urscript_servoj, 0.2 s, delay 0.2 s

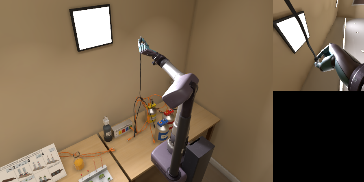R joints 54 13 34 83 124 72 125, 591 -77 1789, 64 -5 77, 9 100 -1, 2, tips 14 35 124, 16 59 126, 7 45 63, -10 44 55, -22 42 50. Torso joints 907. Base. Camera -434 683 2266, 67 -47 -58, -57 -82 0
servoj([0.9367, 0.2238, 0.6000, 1.4460, 2.1637, 1.2593, 2.1730])
rq_move(250)
set_thumb([0.014, 0.035, 0.124])
set_index([0.016, 0.059, 0.126])
set_middle([0.007, 0.045, 0.063])
set_ring([-0.010, 0.044, 0.055])
set_little([-0.022, 0.042, 0.050])
set_torso([0.907])
set_base([0.000, 0.000, 0.0000])

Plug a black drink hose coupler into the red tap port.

servoj([0.9339, 0.2222, 0.5961, 1.4446, 2.1650, 1.2594, 2.1755])
rq_move(255)
set_thumb([0.019, 0.066, 0.111])
set_index([0.022, 0.027, 0.110])
set_little([-0.021, 0.041, 0.051])
set_torso([0.919])
